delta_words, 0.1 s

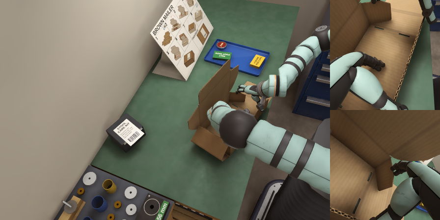R 233 927 677, 5 100 1, -60 3 80, 81, tips 13 -26 94, 18 106 93, 3 105 95. L 167 955 551, 48 81 -34, 18 -47 -86, 81, tips 14 8 102, 18 -89 104, 3 -90 105. Base. Camera 996, -11 81 58, 99 13 0

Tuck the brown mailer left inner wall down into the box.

R left 1 down 9 away 2 tipaway 2 cw 1 tipleft 1t500500499i498492504m502498500 L left 1 down 9 near 1 tipnear 1 tipright 1t496498501i500500500m493475491 B500500500
